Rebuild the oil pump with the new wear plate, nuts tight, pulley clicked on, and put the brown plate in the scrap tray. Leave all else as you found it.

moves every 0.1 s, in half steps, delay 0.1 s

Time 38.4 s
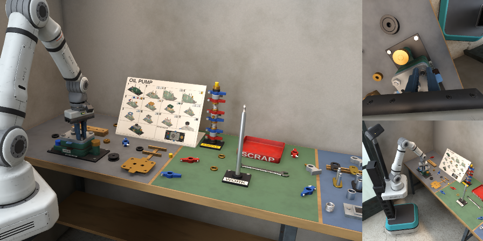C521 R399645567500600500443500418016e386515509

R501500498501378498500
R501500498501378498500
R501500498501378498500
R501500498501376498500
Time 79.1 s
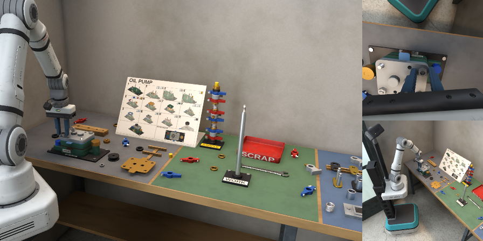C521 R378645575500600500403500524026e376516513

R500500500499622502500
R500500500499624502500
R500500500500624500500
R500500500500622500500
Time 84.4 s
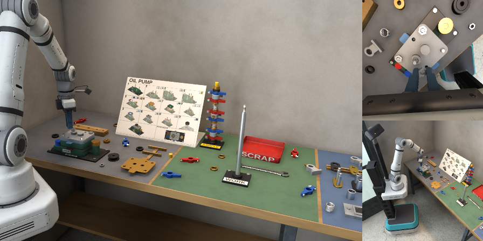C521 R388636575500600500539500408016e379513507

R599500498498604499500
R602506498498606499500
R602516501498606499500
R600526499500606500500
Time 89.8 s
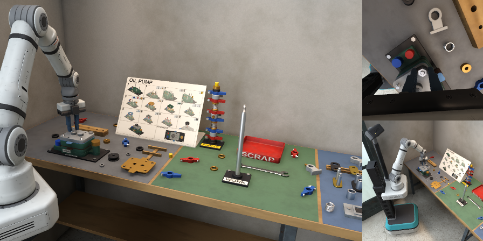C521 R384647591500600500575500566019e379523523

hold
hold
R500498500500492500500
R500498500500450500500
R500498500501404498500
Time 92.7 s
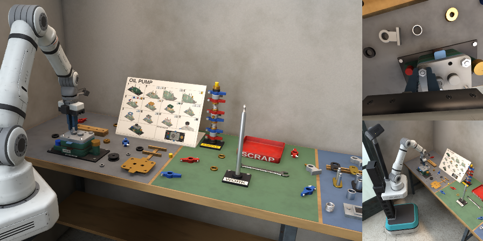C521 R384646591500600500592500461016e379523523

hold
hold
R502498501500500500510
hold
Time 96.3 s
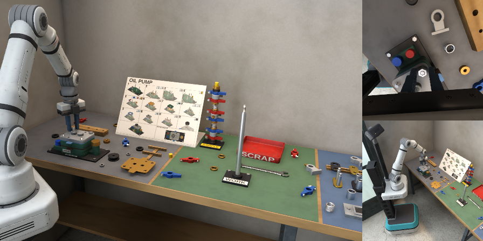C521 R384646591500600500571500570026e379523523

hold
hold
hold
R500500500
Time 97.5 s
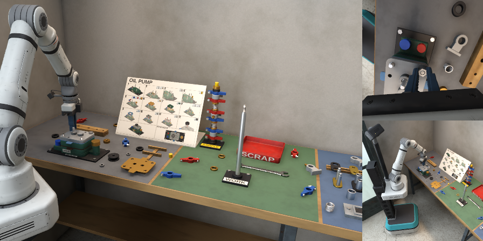C521 R384646591500600500492500600016e379523523

R500500500500378500500
R500500500500378500500
R500500500501378498500
R500500500503376500500
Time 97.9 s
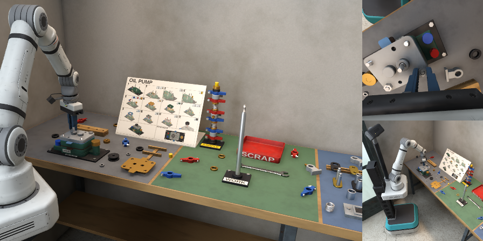C521 R384646591500600500419500559016e379523523

R500500500502376501500
R500500500500378500500
R500500500500378500500
R500500500500378500500
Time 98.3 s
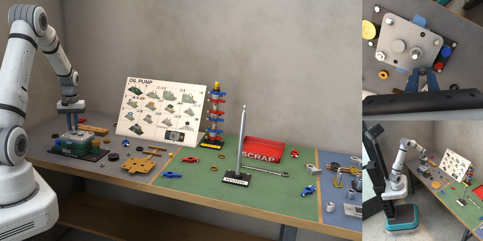C521 R384646591500600500403500476016e379523523

R500500500501378498500
R500500500501378498500
R500500500500376500500
R500500500500376500500
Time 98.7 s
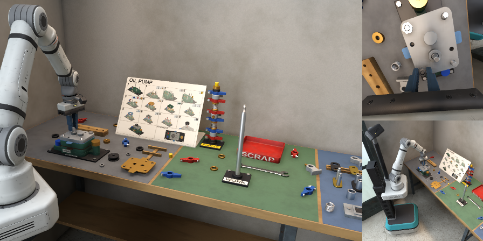C521 R384646591500600500456500410016e379523523

R500500500502378501500
R500500500502378501500
R500500500503378500500
R500500500503378500500
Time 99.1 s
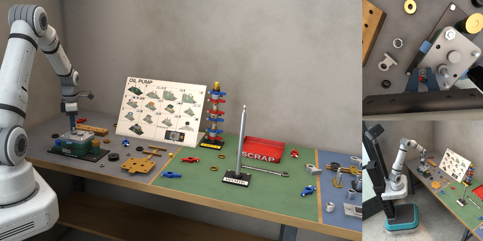C521 R384646591500600500541500409016e379523523

R500500500501378498500
R500500500500384500500
R500500500500424500500
hold
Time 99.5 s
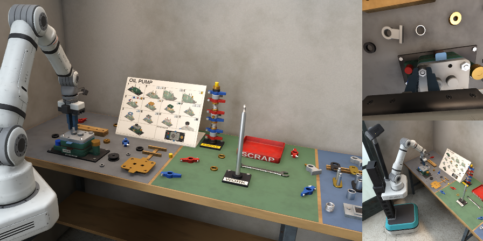C521 R384646591500600500595500468016e379523523

hold
hold
R500500500500500500510
hold
hold
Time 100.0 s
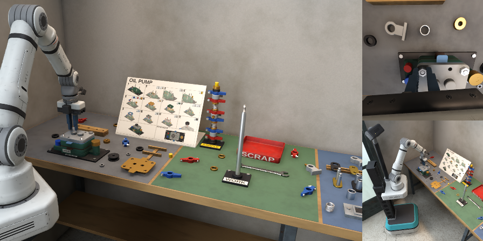C521 R384646591500600500596500473018e379523523

hold
R500500500500526500500
R500500500500572500500
R500500500500608500500
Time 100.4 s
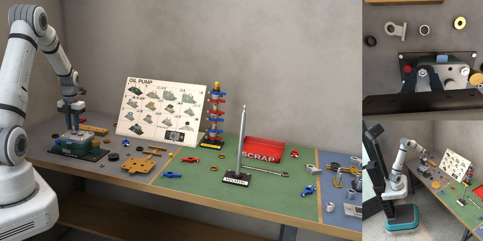C521 R384646591500600500595500467026e379523523

R501500498500620500500
R501500498500622500500
R500498500500622500500
R500498500499624502500
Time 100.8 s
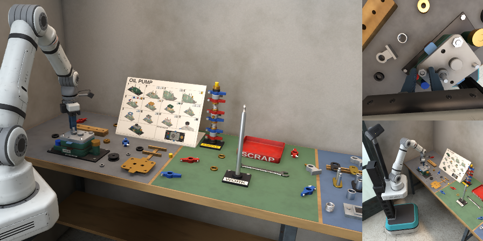C521 R384646591500600500542500409026e379523523

R500500500499624502500
R500500500500622500500
R500500500498622499500
R498500499499622502500
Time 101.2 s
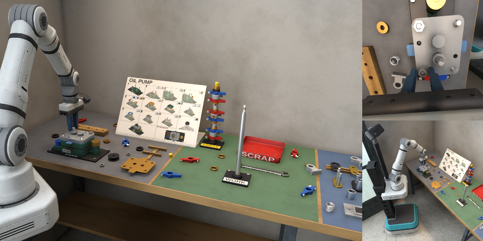C521 R384646591500600500457500410026e379523523

R500500500499622502500
R500500500500622500500
R500500500500622500500
R500500500500622500500
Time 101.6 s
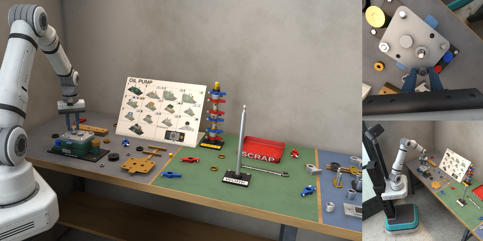C521 R384646591500600500403500475026e379523523

R500498500499624502500
R500498500499624502500
R500500500499622502500
R500500500500622500500
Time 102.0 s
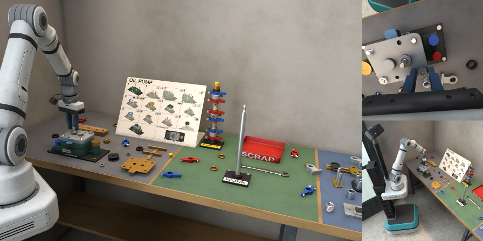C521 R384646591500600500419500558026e379523523

R500500500500622500500
R498500499500622500500
R500500500499622502500
R500500500499622502500
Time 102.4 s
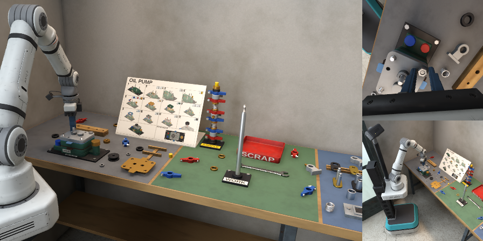C521 R384646591500600500492500600026e379523523

R500500500500624500500
R501500498500598500500
R500498500500550500500
hold
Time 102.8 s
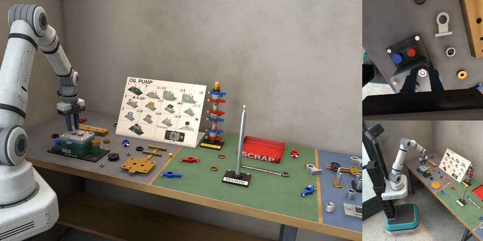C521 R384646591500600500567500574026e379523523

hold
hold
R500500500500500500474
hold
hold
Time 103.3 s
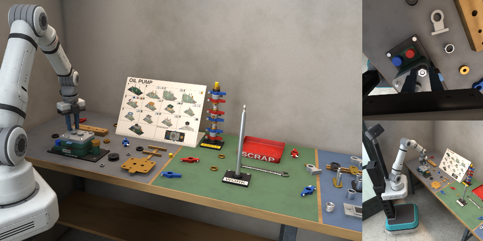C521 R384646591500600500571500570026e379523523

hold
hold
hold
R501500498500474500500
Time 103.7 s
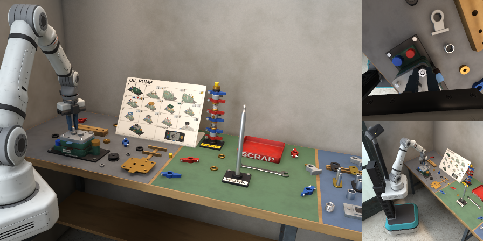C521 R384646591500600500571500570016e379523523

R501500498500428500500
R501500498500392500500
R500500500500378500500
R500500500501378498500
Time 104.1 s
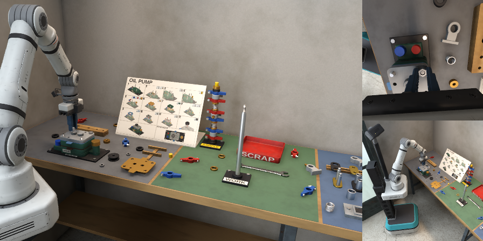C521 R384646591500600500525500597016e379523523

R500500500501378498500
R500500500500378500500
R500500500500376500500
R500500500502376501500
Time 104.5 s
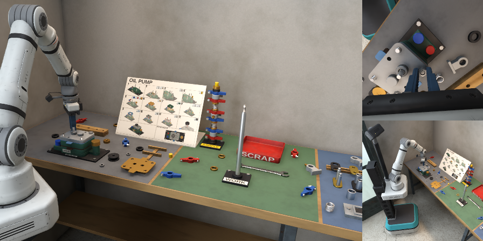C521 R384646591500600500442500582016e379523523

R500500500502378501500
R500500500501378498500
R500500500501378498500
R500500500502378501500
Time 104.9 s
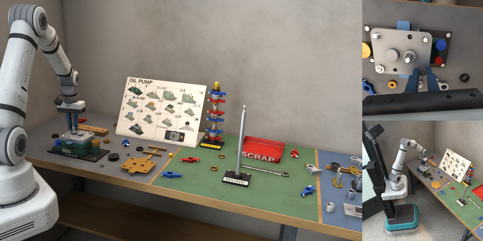C521 R384646591500600500400500508016e379523523

R500500500500378500500
R500500500501376498500
R500500500502376501500
R500500500502378501500
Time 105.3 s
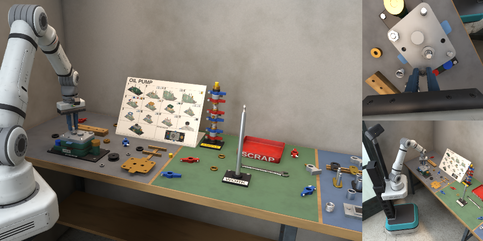C521 R384646591500600500430500429016e379523523

R500500500501378498500
R500500500501378498500
R500500500503378500500
R500500500502378501500
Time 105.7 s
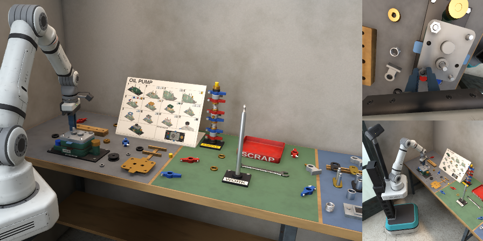C521 R384646591500600500509500400016e379523523

R500500500502376501500
R500500500503376500500
R500500500503378500500
R500500500500404500500
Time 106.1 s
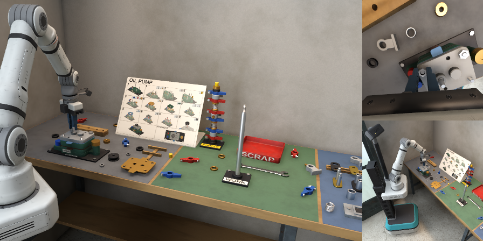C521 R384645591500600500582500443016e379523523

R500500500500450500500
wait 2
R500500500500500500500
R500500500500500500510
hold
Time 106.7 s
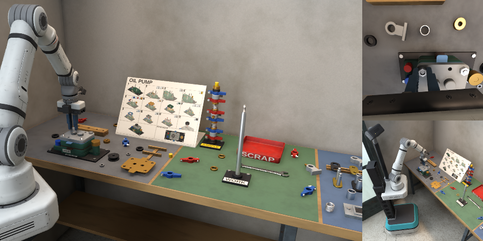C521 R384645591500600500596500473016e379523523

hold
hold
hold
hold
R501500498500526500500
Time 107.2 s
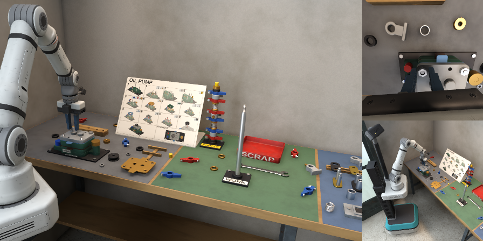C521 R384645591500600500596500473026e379523523

R501500498500572500500
R500498500500608500500
R500498500500620500500
R500500500500622500500
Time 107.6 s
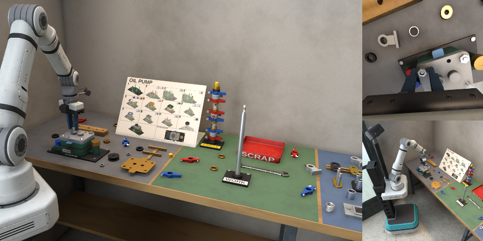C521 R384645591500600500576500435026e379523523

R500500500499622502500
R500500500499622502500
R500500500500622500500
R498500499500624500500
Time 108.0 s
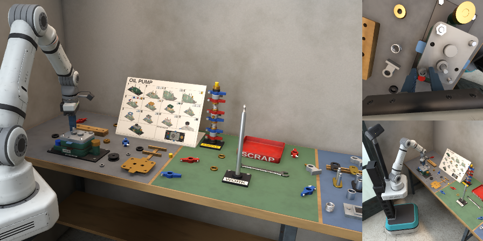C521 R384645591500600500500500400026e379523523

R498498499499624502500
R500498500499622502500
R502500501498622499500
R500500500498622499500
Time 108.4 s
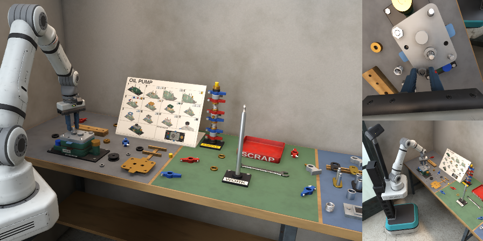C521 R384645591500600500423500436026e379523522

R498500499499622502500
R500500500500622503500
R500500500500624500500
R500500500498624499500
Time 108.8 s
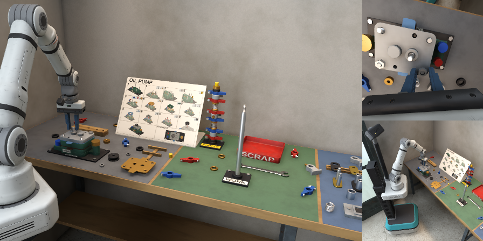C521 R384645591500600500402500518026e379523523

R500500500500622500500
R500500500500622500500
R500500500499622502500
R500500500499622502500
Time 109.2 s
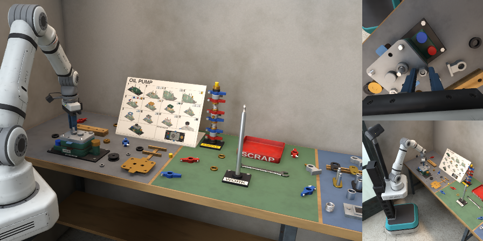C521 R384645591500600500451500587026e379523523

R500500500500622500500
R500498500500622500500
R498498499500622500500
R500500500500598500500
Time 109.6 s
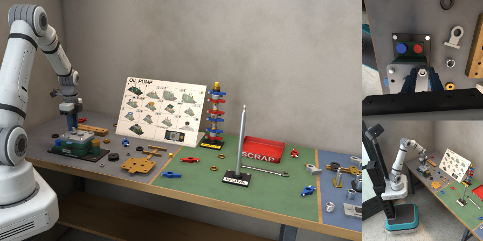C521 R384645591500600500535500594026e379523523

R500500500500550500500
R500500500500514500500
hold
hold
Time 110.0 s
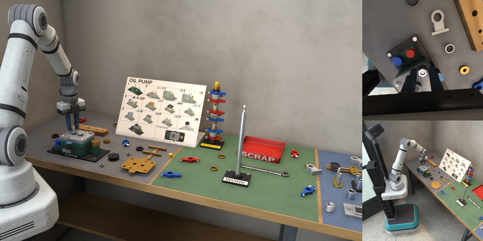C521 R384645591500600500571500570026e379523523

R500500500500500500474
hold
hold
hold
hold
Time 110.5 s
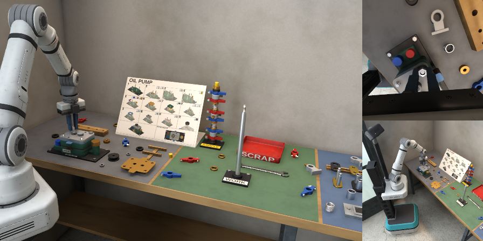C521 R384646591500600500572500570016e379523523

hold
R500498500500474500500
R500498500500428500500
R500498500500392500500
R500498500500378500500
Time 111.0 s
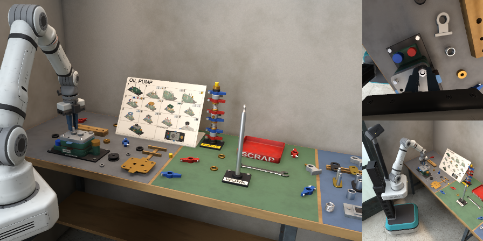C521 R384645591500600500554500584016e379523523

R500498500500378500500
R500498500503378500500
R500498500503378500500
R500498500500376500500
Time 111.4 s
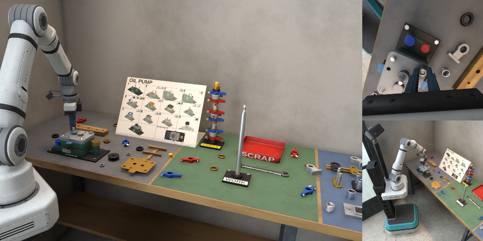C521 R384645591500600500471500596016e379523523

R500498500500376500500
R500498500500378500500
R500498500501378498500
R500498500503378500500
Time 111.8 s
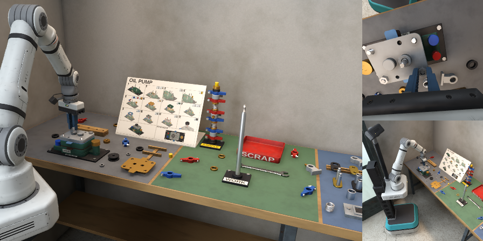C521 R384645591500600500408500540016e379523523

R500498500502378501500
R500498500500378500500
R500498500501376498500
R500498500501376498500
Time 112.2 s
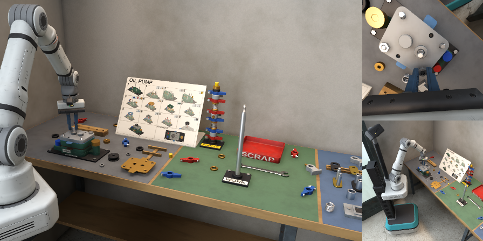C521 R384645591500600500411500455016e379523523

R500498500500378500500
R500498500500378500500
R500498500503378500500
R500498500503378500500
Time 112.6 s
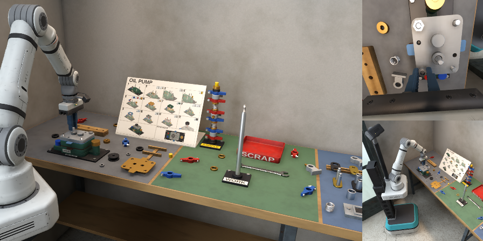C521 R384645591500600500477500403016e379523523

R500498500502378501500
R500498500500376500500
R500498500501376498500
R500498500503378500500
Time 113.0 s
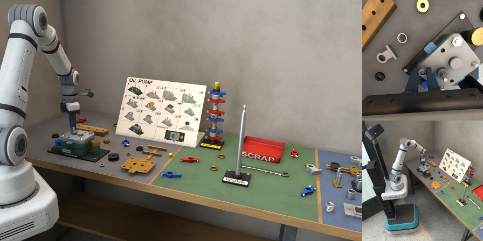C521 R384645591500600500560500420016e379523523

R500498500502404501500
R500498500500450500500
hold
hold
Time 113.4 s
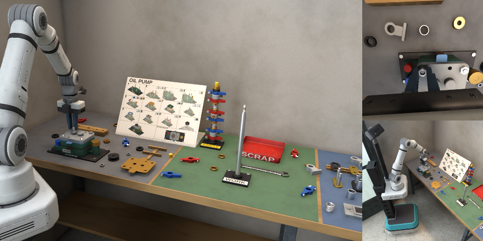C521 R384645591500600500596500473016e379523523

R500498500500500500510
hold
hold
hold
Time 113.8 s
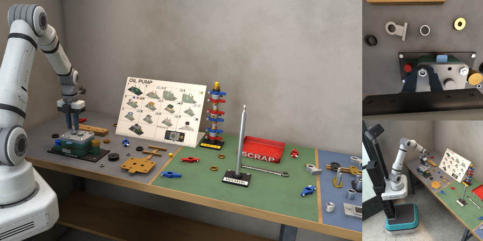C521 R384645591500600500596500473026e379523522

R500502500500508500500
R501500498500548500500
R501500498500592500500
R500500500500618500500
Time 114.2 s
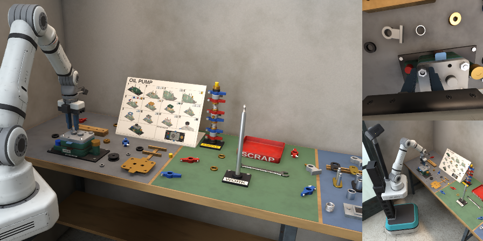C521 R384645591500600500588500453026e379523522

R500500500500622500500
R500500500500622500500
R498500499500622500500
R498500499499624502500
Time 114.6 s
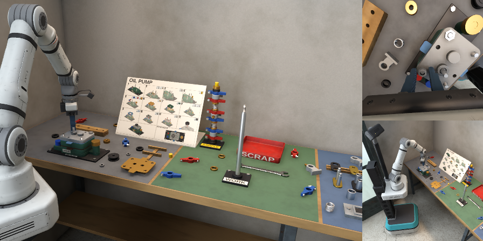C521 R384645591500600500521500402026e379523522

R500500500499624502500
R502498501500622500500
R500498500500622500500
R498500499500622500500
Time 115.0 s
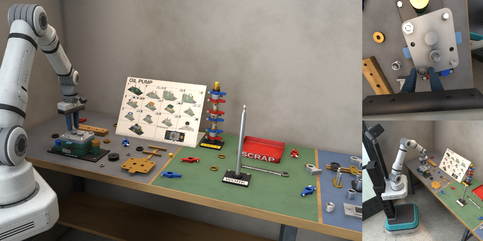C521 R384645591500600500439500421026e379523522

R500500500499622502500
R500500500499622502500
R500500500499624502500
R500500500500622500500
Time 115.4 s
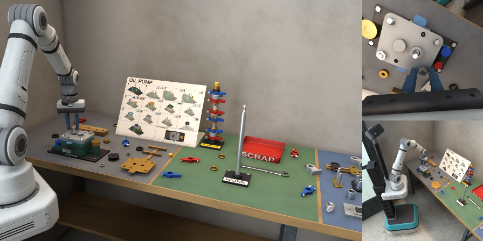C521 R384645591500600500400500496026e379523522

R500500500500622500500
R500500500499622502500
R500498500499622502500
R500498500500622500500
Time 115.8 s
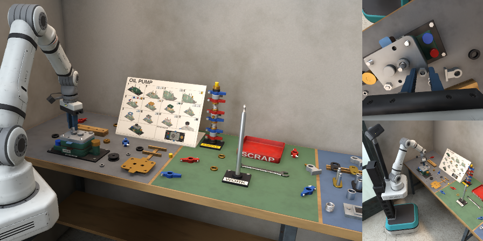C521 R384645591500600500433500574026e379523522

R500500500500624500500
R500500497499624502500
R500500500499622502500
R500500500500622500500
